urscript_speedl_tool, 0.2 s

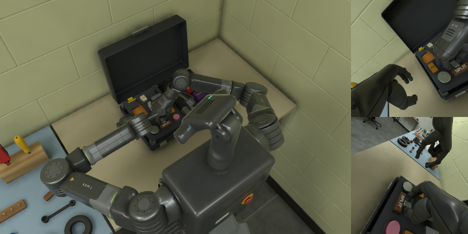R -57 1187 804, 0 100 0, -85 0 -52, 13, tips 14 32 124, 23 59 125, 6 60 125, -10 43 56, -22 41 51. L -170 1117 697, 0 100 0, 59 0 -81, 38, tips 15 -20 124, 24 -73 125, 7 -73 125, -10 -40 65, -21 -39 60. Base. Camera 1268, 0 82 57, 100 0 0

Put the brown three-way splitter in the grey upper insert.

speedl(in_tool([0.006, -0.009, 0.000, 0.00, -0.01, 0.10]), a=5) # right
rq_move(254) # right
set_thumb([0.000, 0.000, 0.000]) # right
set_index([0.000, 0.000, 0.000]) # right
set_middle([0.000, 0.000, 0.000]) # right
set_ring([0.000, 0.000, 0.000]) # right
set_little([0.000, 0.000, 0.000]) # right
speedl(in_tool([0.000, 0.000, 0.000, 0.00, 0.00, 0.00]), a=5) # left
rq_move(155) # left
set_thumb([0.000, 0.000, 0.000]) # left
set_index([0.000, 0.000, 0.000]) # left
set_middle([0.000, 0.000, 0.000]) # left
set_ring([0.000, 0.000, 0.000]) # left
set_little([0.000, 0.000, 0.000]) # left
set_base([0.000, 0.000, 0.00])
